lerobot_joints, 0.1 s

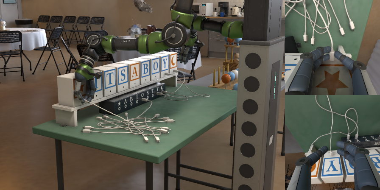R joints 2 -21 121 -39 -84 -88, 381 -299 992, 26 1 -97, 0 100 1, 22, tips 0 -20 146, 12 19 146, -12 19 147. L joints 17 6 82 -38 -73 -105, 496 410 913, 3 0 -100, 9 100 0, 7, tips 0 12 144, 12 -12 147, -12 -12 146. Torso joints 813. Base. Camera -579 1659 1328, 52 -82 -24, -85 -53 -1
{"right_j1.pos": 2.0, "right_j2.pos": -21.4, "right_j3.pos": 120.6, "right_j4.pos": -39.4, "right_j5.pos": -84.2, "right_j6.pos": -87.8, "right_grip.pos": 17, "right_thumb_x.pos": 0.0, "right_thumb_y.pos": -20.1, "right_thumb_z.pos": 145.5, "right_index_x.pos": 11.5, "right_index_y.pos": 18.6, "right_index_z.pos": 146.3, "right_middle_x.pos": -11.5, "right_middle_y.pos": 19.0, "right_middle_z.pos": 146.6, "left_j1.pos": 16.5, "left_j2.pos": 6.1, "left_j3.pos": 82.1, "left_j4.pos": -37.8, "left_j5.pos": -73.3, "left_j6.pos": -104.6, "left_grip.pos": 6, "left_thumb_x.pos": 0.0, "left_thumb_y.pos": 12.1, "left_thumb_z.pos": 144.3, "left_index_x.pos": 11.5, "left_index_y.pos": -11.7, "left_index_z.pos": 146.5, "left_middle_x.pos": -11.5, "left_middle_y.pos": -12.4, "left_middle_z.pos": 146.2, "t1.pos": 812.6, "forward.pos": 0.0, "left.pos": 0.0, "turn_left.pos": 0.0}

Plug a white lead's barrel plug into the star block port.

{"right_j1.pos": 2.0, "right_j2.pos": -21.4, "right_j3.pos": 120.5, "right_j4.pos": -39.4, "right_j5.pos": -84.2, "right_j6.pos": -87.8, "right_grip.pos": 17, "right_thumb_x.pos": 0.0, "right_thumb_y.pos": -20.4, "right_thumb_z.pos": 145.8, "right_index_x.pos": 11.5, "right_index_y.pos": 19.0, "right_index_z.pos": 146.3, "right_middle_x.pos": -11.5, "right_middle_y.pos": 19.0, "right_middle_z.pos": 146.6, "left_j1.pos": 16.6, "left_j2.pos": 6.1, "left_j3.pos": 82.0, "left_j4.pos": -37.8, "left_j5.pos": -73.4, "left_j6.pos": -104.7, "left_grip.pos": 16, "left_thumb_x.pos": 0.0, "left_thumb_y.pos": 20.1, "left_thumb_z.pos": 145.3, "left_index_x.pos": 11.5, "left_index_y.pos": -18.7, "left_index_z.pos": 146.5, "left_middle_x.pos": -11.5, "left_middle_y.pos": -18.4, "left_middle_z.pos": 146.2, "t1.pos": 812.7, "forward.pos": 0.1, "left.pos": 0.0, "turn_left.pos": 0.0}
